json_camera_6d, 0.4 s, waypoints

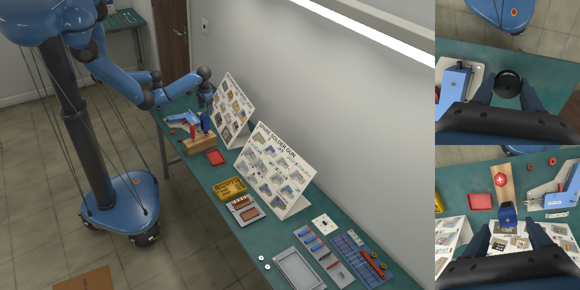R -66 -192 1721, 0 74 68, -55 -56 61, 71. L -373 -250 2064, -1 73 68, -49 -59 63, 50. Base. Camera 1289, 1 -73 -68
{"right": {"position": [-0.066, -0.192, 1.721], "rotation": [-0.833, 0.374, -0.407, -0.553, -0.565, 0.613], "gripper": 0.071}, "left": {"position": [-0.373, -0.250, 2.064], "rotation": [-0.869, 0.332, -0.366, -0.494, -0.594, 0.634], "gripper": 0.050}, "base": [0.000, 0.000, 0.000]}

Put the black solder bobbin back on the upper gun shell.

{"right": {"position": [-0.067, -0.192, 1.721], "rotation": [-0.831, 0.378, -0.407, -0.556, -0.561, 0.613], "gripper": 0.071}, "left": {"position": [-0.332, -0.278, 2.026], "rotation": [-0.874, 0.327, -0.360, -0.487, -0.597, 0.637], "gripper": 0.044}, "base": [0.000, 0.000, 0.000]}
